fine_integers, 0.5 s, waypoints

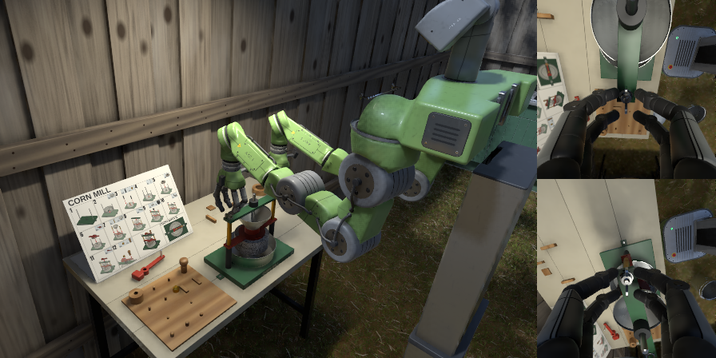R 585 -119 259, 0 0 -100, -97 22 0, 20, tips 18 -18 147, 18 18 146, -18 18 146, -18 -18 147. L 581 118 268, 0 0 -100, -100 -4 0, 20, tips 18 18 146, 18 -18 147, -18 -18 146, -18 18 146. Base. Camera -178 856 932, 56 -69 -46, -75 -66 7
58483,-11864,25908,19546,-24548,-30,2002,1828,-1836,14687,1842,1767,14643,-1842,1787,14646,-1842,-1773,14656,58098,11752,26824,-22673,21740,-28,1977,1834,1806,14634,1842,-1771,14662,-1842,-1769,14635,-1842,1798,14637,0,0,0

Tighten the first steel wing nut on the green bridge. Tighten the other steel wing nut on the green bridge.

58468,-11833,25593,19549,-24599,3,2031,1828,-1844,14686,1842,1851,14639,-1842,1770,14642,-1842,-1784,14651,58153,11769,25670,-22796,21590,7,1996,1834,1814,14633,1842,-1791,14589,-1842,-1780,14630,-1842,1809,14632,1,-11,-1
